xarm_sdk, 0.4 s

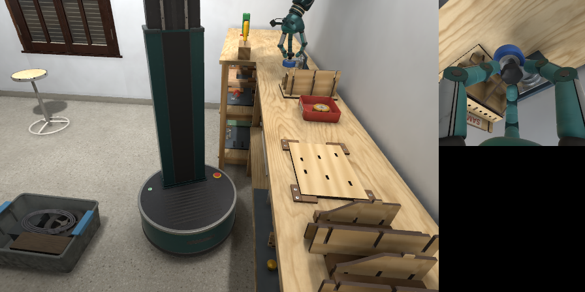R 1 495 950, -2 14 -99, -9 98 15, 41, tips 0 -28 152, 25 14 152, -25 14 152. Base. Camera 1006 -196 1244, -78 28 -56, 33 95 3
arm.set_servo_cartesian([0.6, 495.5, 950.2, 171.6, -0.3, -174.5])
arm.set_gripper_position(234)
arm.move_thumb(0.0, -28.4, 152.2)
arm.move_index(24.9, 14.4, 152.3)
arm.move_middle(-25.0, 14.4, 152.0)
base.move(0.0, 0.0, 0.0)

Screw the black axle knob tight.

arm.set_servo_cartesian([-0.5, 495.7, 950.2, 171.9, -0.1, -120.7])
arm.move_thumb(0.0, -27.7, 152.0)
arm.move_index(24.7, 14.1, 152.0)
arm.move_middle(-24.8, 14.2, 151.9)
